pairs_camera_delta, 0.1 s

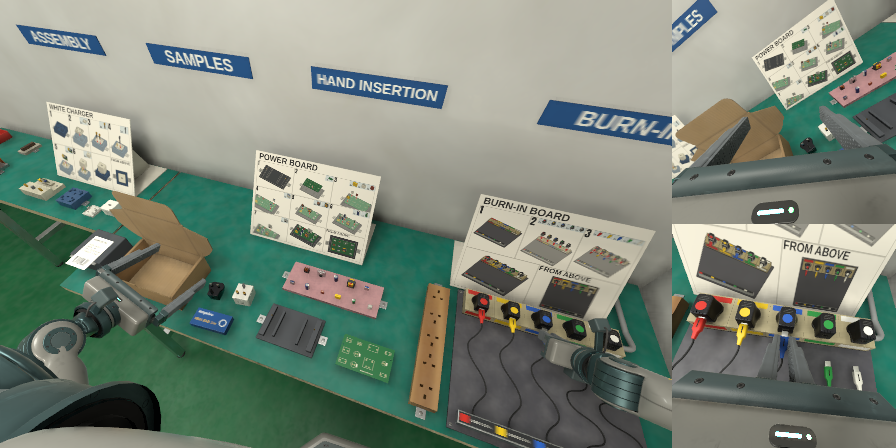R 549 292 777, 21 6 98, 95 24 -21, 15. L -375 102 710, 32 -37 88, 80 60 -4, 128. Base. Camera 840, 0 -66 -75

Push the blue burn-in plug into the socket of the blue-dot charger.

R: position x=+1 y=-1 z=+2 grip=-15 | L: position x=+0 y=+0 z=+0 rotation rx=+0.0 ry=+0.1 rz=+0.0 | base forward=+0 left=+0 turn_left=+0.0
